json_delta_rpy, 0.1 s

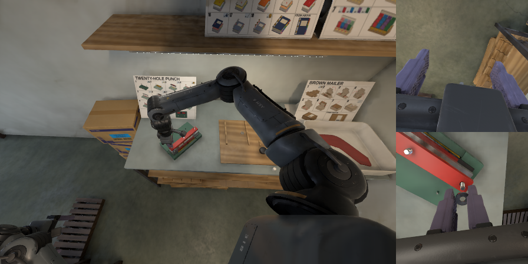R 524 -249 142, 0 0 -100, -57 82 0, 20. L 604 303 151, 0 0 -100, 58 -82 0, 94. Base. Camera 200 -57 808, 30 -44 -85, -82 -57 0

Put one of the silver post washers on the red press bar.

{"right": {"position": {"x": -0.5, "y": -0.5, "z": -2.0}, "grip": 0.00}}
